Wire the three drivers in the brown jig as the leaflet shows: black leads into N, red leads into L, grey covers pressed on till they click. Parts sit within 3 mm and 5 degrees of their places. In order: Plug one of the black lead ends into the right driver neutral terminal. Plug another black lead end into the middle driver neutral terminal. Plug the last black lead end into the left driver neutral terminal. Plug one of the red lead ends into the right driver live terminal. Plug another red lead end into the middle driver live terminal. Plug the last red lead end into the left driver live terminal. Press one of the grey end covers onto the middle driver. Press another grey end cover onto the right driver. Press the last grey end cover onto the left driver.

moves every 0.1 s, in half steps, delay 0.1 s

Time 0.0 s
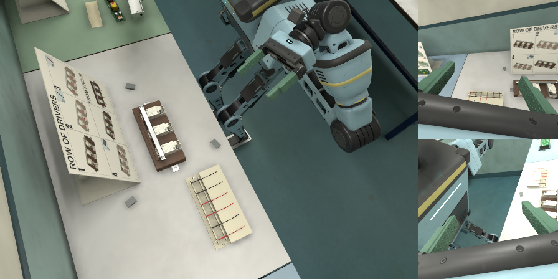C564 R475665458578535447441510420110e442703537 L537641355429542444459540582110e613672346

hold
B495500500
B483501500
B467501501
B454501501
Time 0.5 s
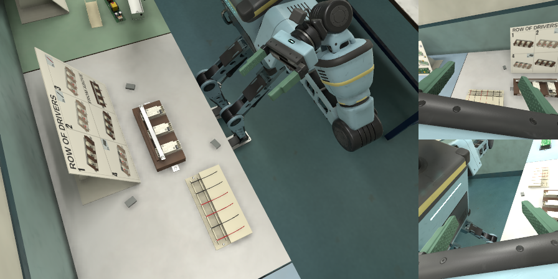C564 R478665459578535448441511420110e444703538 L540641356429542444459540582110e616672347

B449502501
B451502501
B460501501
B474501500
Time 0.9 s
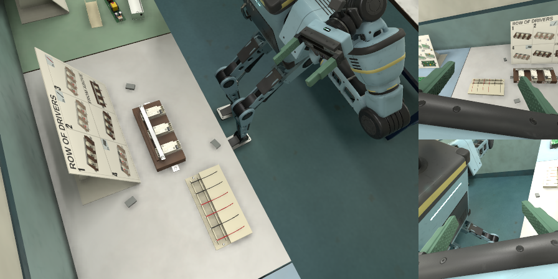C564 R502664470578535448441510420110e467703549 L564641367429542443458540582110e639672358

hold
hold
hold
hold
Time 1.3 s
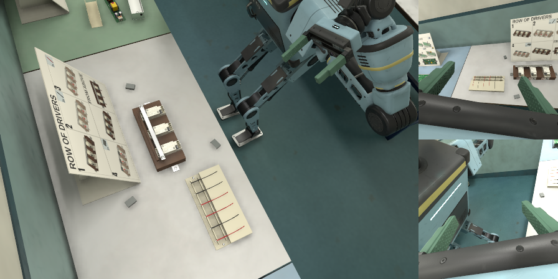C564 R503665471578535448441510420110e469703550 L565641367429542443459540582110e641672359

hold
hold
hold
hold
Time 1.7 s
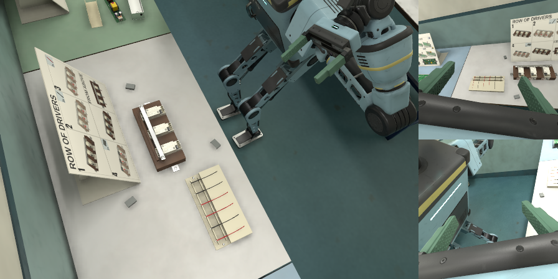C564 R503665471578535448441510420110e469703550 L565641367429542443459540582110e641672359

hold
hold
hold
L498502499502500499500
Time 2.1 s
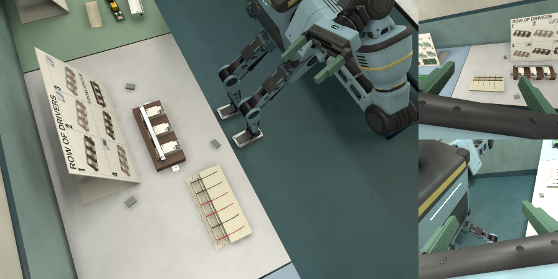C564 R503665471578535448441510420110e469703550 L565641367429542443459540582110e641672359

L496502495
L495504491504500499500
L492508488508500500500
L489510484510500499500
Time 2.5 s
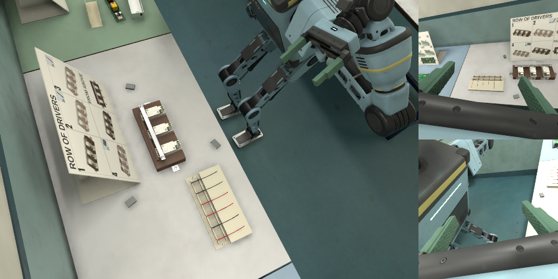C564 R503665471578535448441510420110e469703550 L564641366429544445459538583110e641672359

Re500500500 L486512481510500497500e491508496
L484514480512500497500e488508495
L483514476514498498500e490510494
L480520473514498498500e491512496
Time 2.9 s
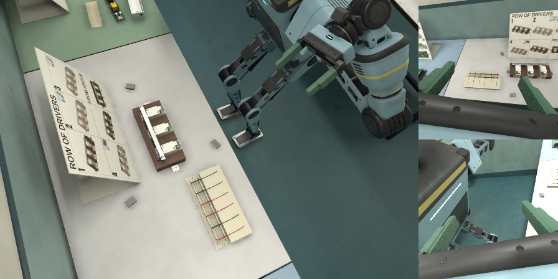C564 R503665471578535448441510420110e469703550 L560645361430550449459530586110e639675358

L477522471516500498500e491514496
L473526470518500497500e486512496
L471530471517500495500e484512494
L470534469517498493500e484510494
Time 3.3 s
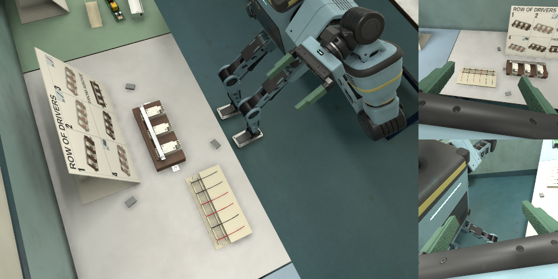C564 R503665471578535448441510420110e469703550 L555649356431557455460521589110e637677357

L468536468517498493500e484510494
L466540468517498495500e482514495
L465544471517498493500e479516493
L463546473514500492500e477514494
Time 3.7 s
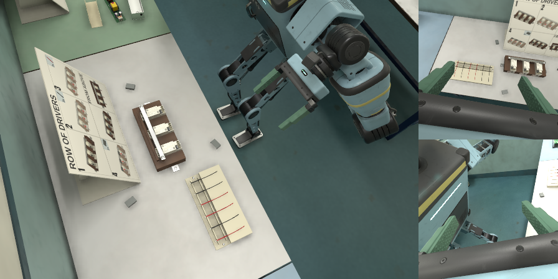C564 R503665471578535448441510420110e469703550 L548658349435566463460511591110e633679356

L463548473514500492500e476510494
L464548475514498492500e477510494
L465550479514498490500e477508494
L467550480512498490500
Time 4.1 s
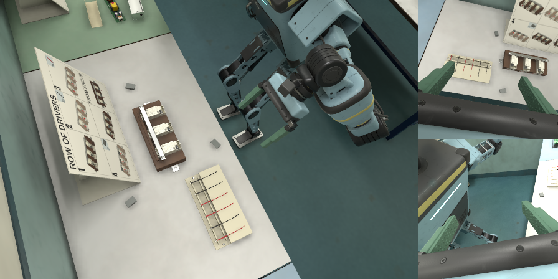C564 R503665471578535448441510420110e469703550 L540668343440574471460503592110e628681355

L467550480510498491500
L470548482507498490500e478504496
L473546485507498490500e484500496
L476544488506498490500e482500497
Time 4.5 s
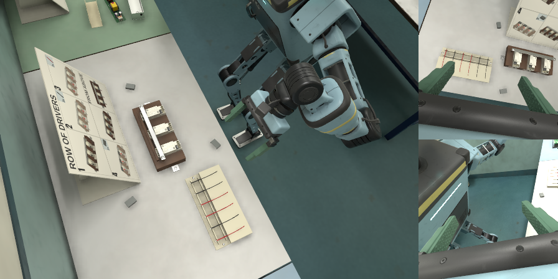C564 R503664471578535448441510420110e469703550 L533679339446581476459500591110e623683354

L478540490506498492500e482500497
L480534489504498493500e487500498
L485534490504498493500e487500498
L488528493502500493500e491500498
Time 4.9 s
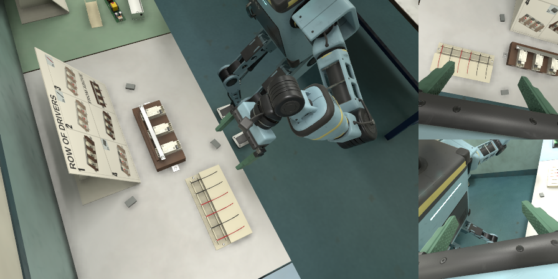C564 R503665471578535448441510420110e469703550 L527688337453586479458499591110e619683353

L490522494500500494500e491500498
L493516496501498496500e496500499
L495512497e494502500
L497506497e500500500
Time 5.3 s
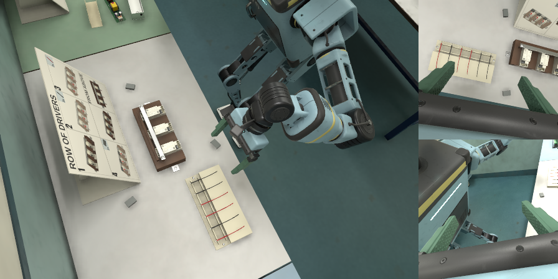C564 R503664471578535448441510420110e469703550 L526692336456587479457500590110e617683352

hold
L500500500
hold
hold
L498510499500500500495
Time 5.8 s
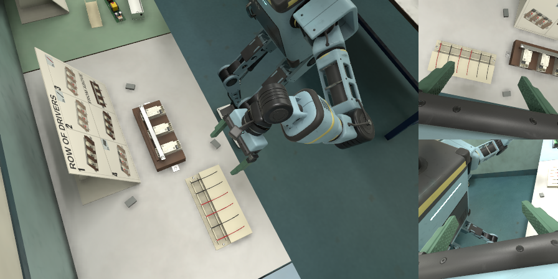C564 R503665471578535448441510420110e469703550 L526692336456587479457500590110e617683352

L493522498500502500482
L487538498498502501500
L479554498499500502478
L472574496499500504500
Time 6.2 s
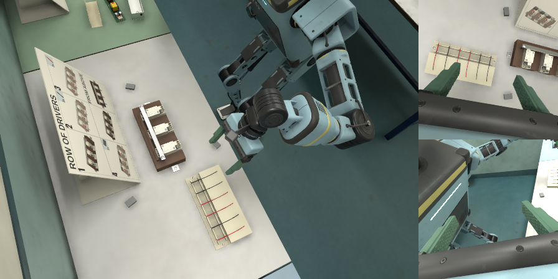C564 R503665471578535448441510420110e469703550 L523699335455587479458500591085e618684353

L469586494497502505472
L467592495495502505500
L467592495497502505475
L469592494497502505500
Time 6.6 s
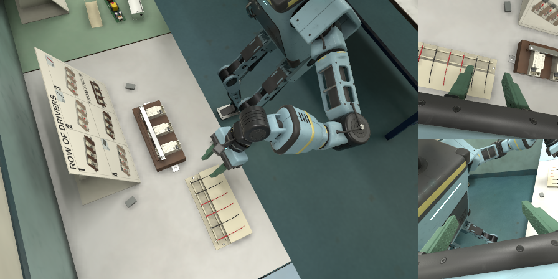C564 R503665471578535448441510420110e469703550 L515720334452585478459500591035e617692354

L471590494498500507485
L476584494497500505500
L480574495
L487560498
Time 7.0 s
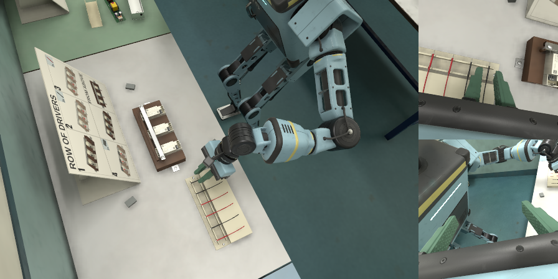C564 R503665471578535448441510420110e469703550 L510738333449583477459500591020e615700356

L496546499
L499526498499500502500
L500514500
L500504500500500500500
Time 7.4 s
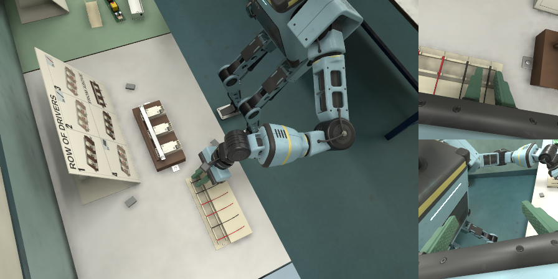C564 R503665471578535448441510420110e469703550 L509745333448582477459500591020e614703357

hold
hold
L499498502
L497496503
hold
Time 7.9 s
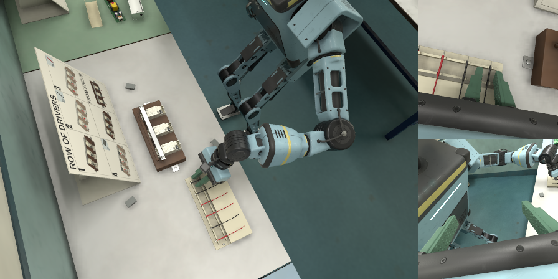C564 R503665471578535448441510420110e469703550 L509745333448582477459499591020e614703357

L498500501
hold
hold
L500500500500500500480
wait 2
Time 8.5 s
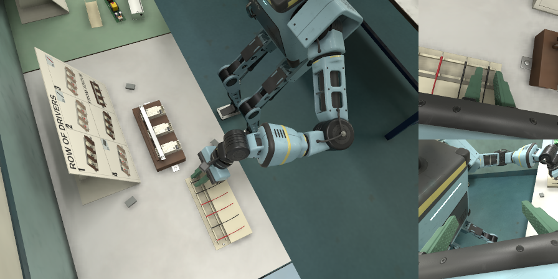C564 R503665471578535448441510420110e469703550 L508745333448582477459500591019e614703357

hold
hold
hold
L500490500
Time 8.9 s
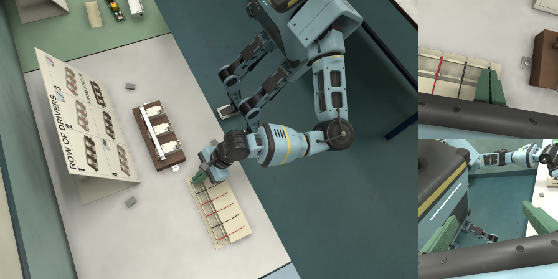C564 R503665471578535448441510420110e469703550 L508745333448582477459500591001e614703357

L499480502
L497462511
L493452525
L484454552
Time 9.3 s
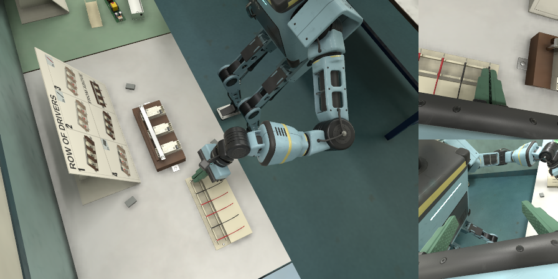C564 R503665471578535448441510420110e469703550 L508740335448582477459500591001e614702357

L477468581502500499500
L473484595501500498500
L472496597
L470502600501500498500e451524510
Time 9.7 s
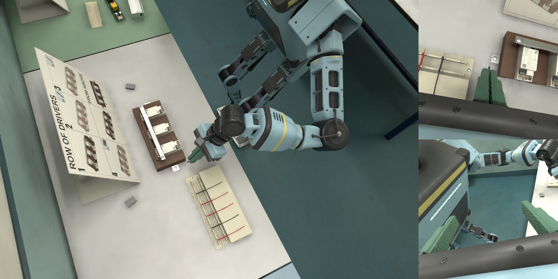C564 R503665471578535448441510420110e469703550 L503733353449583477459500591001e606705358

L472502599
L472502597
L472502597501500498500
L472502599
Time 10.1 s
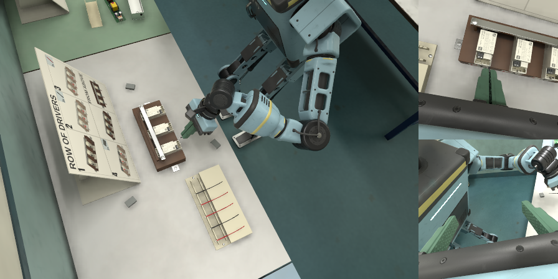C564 R503665471578535448441510420110e469703550 L497733374449583478459500591001e593711362

L472504599501500498500
L473508589
L475512574
L477520550
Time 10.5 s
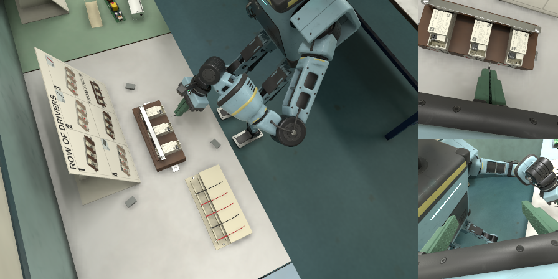C564 R503665471578535448441510420110e469703550 L491734395451584478459500591001e579717369

L481526528502500499500
L489522512
L496512501
hold
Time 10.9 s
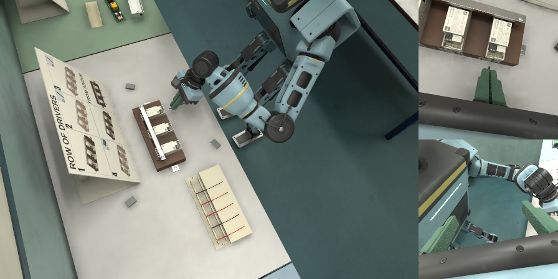C564 R503665471578535448441510420110e469703550 L488738400451584479459499591001e576719372

L500502500
hold
hold
hold
L493496498
